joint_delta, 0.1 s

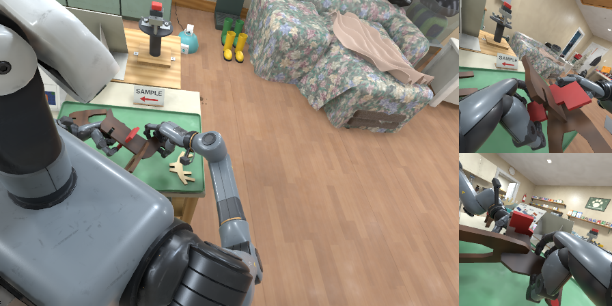R joints 27 15 -41 75 -89 53 123, 452 149 112, -21 48 -85, 25 87 43, 20, tips 15 20 108, 26 73 108, 6 40 68, -13 38 63. L joints -37 59 -17 117 -28 10 141, 386 218 110, 20 -87 -45, -95 -29 14, 20, tips 16 -19 107, 27 -75 108, 6 -36 71, -13 -35 65. Torso joints 707. Base. Camera -33 -210 872, 63 14 -77, 48 -84 24

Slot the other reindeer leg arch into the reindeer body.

R500500500500500500502485t504516495i499484494m500500500r500500500 L499499501500500501499503t500501500i500500500m500499499r500499499
